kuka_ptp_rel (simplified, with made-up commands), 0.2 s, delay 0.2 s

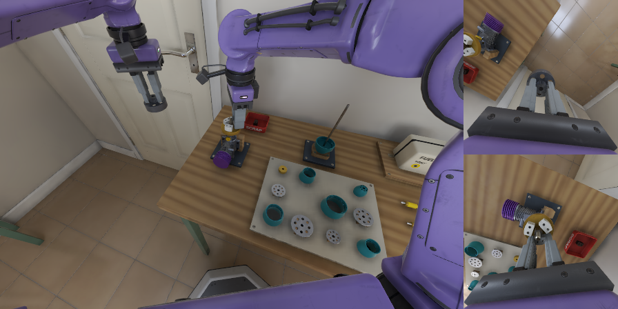R joints 152 1 29 81 12 -89 143, 518 -76 133, 0 0 -100, 100 5 0, 21. L joints 148 9 32 65 13 -110 60, 554 147 210, 0 0 -100, 0 100 0, 21. Torso joints 563. Base. Head -7 50. Camera 127 -9 454, 64 -8 -77, -12 -99 0

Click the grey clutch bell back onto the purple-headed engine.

R: PTP_REL {A1 0.17, A2 0.03, A3 0.03, A4 0.18, A5 0.04, A6 -0.02, A7 0.06}
R: GRIP(34.2)
L: GRIP(0.0)
